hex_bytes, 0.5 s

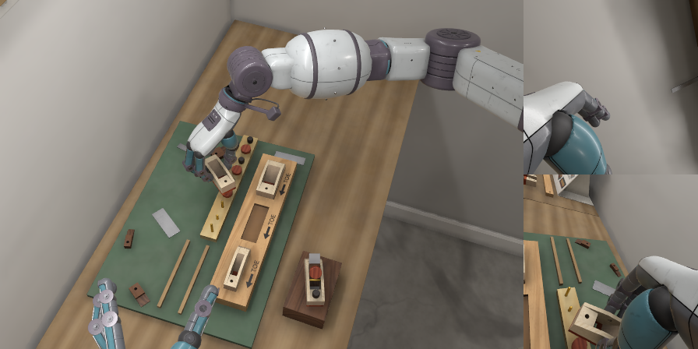R -97 1006 736, 5 100 -4, -86 3 -50, 31, tips 21 30 153, 30 81 155, 6 82 154. L -137 701 299, 5 -17 98, 100 -1 -5, 119, tips 22 14 152, 30 -130 154, 6 -130 154. Base. Camera 1130, 1 81 58, 100 -1 0

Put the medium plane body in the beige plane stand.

AA274F82682184CC94DDB800800800800800800800800800800800800800800800000800800800800800800800800800800800800
